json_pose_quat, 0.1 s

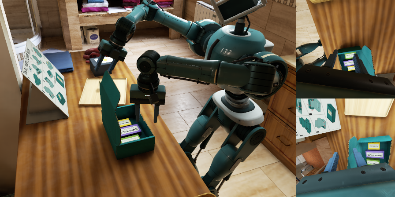R 592 -123 263, 49 0 -87, -87 -2 -49, 46. L 513 216 235, 1 0 -100, 93 -37 1, 48. Base. Camera 761 870 778, -30 -78 -55, -94 34 3
{"right": {"position": [0.592, -0.123, 0.263], "rotation": [0.178, -0.691, 0.677, -0.179], "gripper": 0.046}, "left": {"position": [0.513, 0.216, 0.235], "rotation": [0.002, 0.827, 0.562, 0.006], "gripper": 0.048}, "base": [0.000, 0.000, 0.000]}

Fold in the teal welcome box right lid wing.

{"right": {"position": [0.594, -0.127, 0.253], "rotation": [0.066, -0.711, 0.698, -0.064]}, "left": {"position": [0.567, 0.197, 0.246], "rotation": [0.014, 0.747, 0.665, 0.012], "gripper": 0.047}}
